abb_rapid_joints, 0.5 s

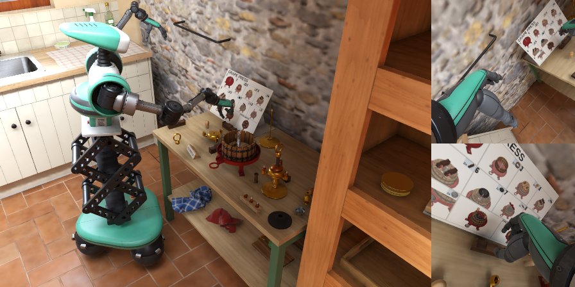R joints 72 10 -76 60 24 -53 57, 692 14 840, 22 0 -98, 97 12 22, 25, tips 15 19 124, 15 75 125, 6 43 74, -10 40 66, -21 39 59. L joints -1 81 56 109 88 -102 12, 377 462 1192, 0 0 -100, -100 0 0, 96, tips 15 12 123, 21 -106 124, 4 -106 125, -13 -107 122, -28 -104 102. Torso joints 245. Base. Camera 40 -1794 1889, 25 80 -55, 95 -31 -1
T_ROB_R: MoveAbsJ [72.4,9.7,-76.5,60.3,23.7,-52.5,56.9], vmax, fine, tool0;
T_ROB_R: g_MoveTo 25.5;
T_ROB_R: Set_thumb [15.0,18.8,124.4];
T_ROB_R: Set_index [15.2,75.3,125.2];
T_ROB_R: Set_middle [6.4,43.1,73.8];
T_ROB_R: Set_ring [-9.8,40.2,65.6];
T_ROB_R: Set_little [-21.1,39.2,59.2];
T_ROB_L: MoveAbsJ [-1.1,81.1,56.4,109.1,87.6,-102.4,11.9], vmax, fine, tool0;
T_ROB_L: g_MoveTo 96.0;
T_ROB_L: Set_thumb [15.0,12.0,123.1];
T_ROB_L: Set_index [21.1,-105.7,124.2];
T_ROB_L: Set_middle [4.0,-106.2,125.3];
T_ROB_L: Set_ring [-12.6,-106.9,121.5];
T_ROB_L: Set_little [-28.2,-104.4,102.2];
Set_torso [244.7];
Set_base [0.0,0.0,0.0];

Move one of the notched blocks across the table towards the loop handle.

T_ROB_R: MoveAbsJ [71.5,8.5,-76.7,57.8,22.3,-50.6,57.6], vmax, fine, tool0;
T_ROB_R: g_MoveTo 25.8;
T_ROB_R: Set_thumb [15.2,18.5,124.4];
T_ROB_R: Set_index [15.2,75.5,125.2];
T_ROB_R: Set_middle [6.3,43.2,74.3];
T_ROB_R: Set_ring [-10.0,40.1,66.0];
T_ROB_R: Set_little [-20.8,39.3,59.2];
T_ROB_L: MoveAbsJ [-1.1,81.2,56.4,109.0,87.7,-102.4,11.9], vmax, fine, tool0;
Set_base [0.0,0.1,0.0];
